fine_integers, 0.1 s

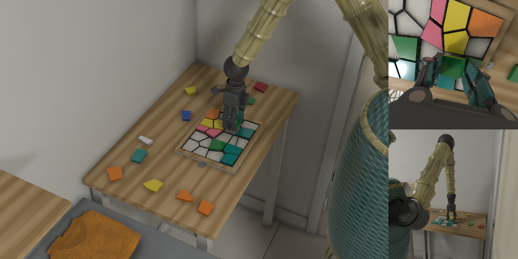R 638 -203 52, 0 0 -100, 9 -100 0, 54. Base. Camera 28 978 1173, 41 -63 -66, -84 -55 -1
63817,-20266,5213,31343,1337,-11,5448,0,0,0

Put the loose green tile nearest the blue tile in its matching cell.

63765,-20279,4736,31342,1408,-15,5304,12,0,0
